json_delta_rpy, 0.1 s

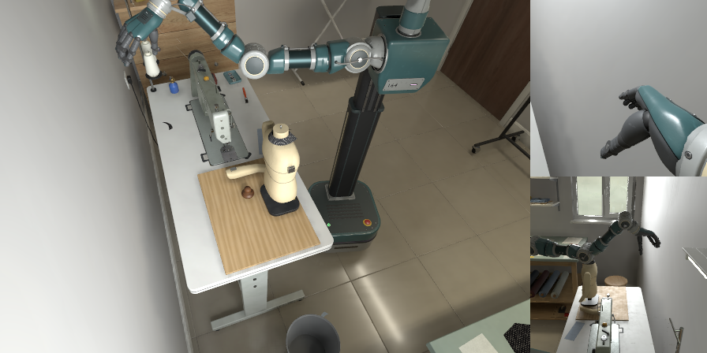R 104 -863 540, -2 -36 -93, 79 -58 21, 96, tips 15 -12 123, 21 106 124, 3 99 126, -13 98 124, -28 97 106. Base. Camera 1059 -548 1102, -63 5 -78, 7 100 1

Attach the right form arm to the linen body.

{"arm": {"position": {"x": 0.9, "y": 0.2, "z": -0.2}, "thumb": {"thumb_x": 0.0, "thumb_y": 1.3, "thumb_z": 0.4}, "index": {"index_x": -0.1, "index_y": -1.2, "index_z": 0.4}, "middle": {"middle_x": -0.4, "middle_y": -5.1, "middle_z": -0.2}, "little": {"little_x": 0.0, "little_y": -1.2, "little_z": 0.7}}}
